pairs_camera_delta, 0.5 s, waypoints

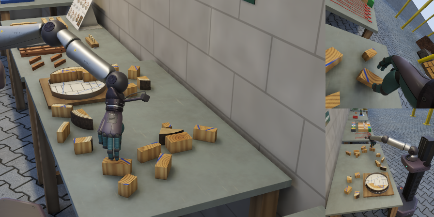R -157 147 1542, -1 91 42, -12 41 -90, 49, tips 15 15 124, 24 79 126, 7 79 125, -10 40 66, -22 39 59. Base. Camera 892, 1 -90 -44

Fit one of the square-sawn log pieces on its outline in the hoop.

position x=+0 y=+11 z=+7 rotation rx=+0.0 ry=+0.4 rz=+0.3 grip=+1 thumb thumb_x=+0 thumb_y=+0 thumb_z=+0 index index_x=+0 index_y=+0 index_z=+0 middle middle_x=+0 middle_y=+0 middle_z=+0 ring ring_x=+0 ring_y=+0 ring_z=+0 little little_x=+0 little_y=+0 little_z=-1 | base forward=+0 left=+0 turn_left=+0.0
